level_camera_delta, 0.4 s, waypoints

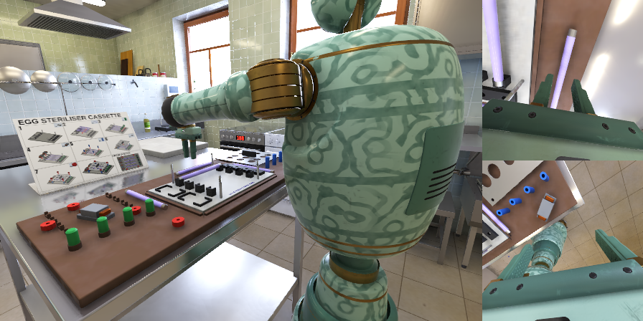R 304 82 1045, 0 100 0, 84 0 55, 110. L -220 233 971, 0 100 0, -79 0 61, 34. Base. Camera 323, -1 26 97, 100 3 0

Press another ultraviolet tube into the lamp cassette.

L499556500500500500500 B500500500
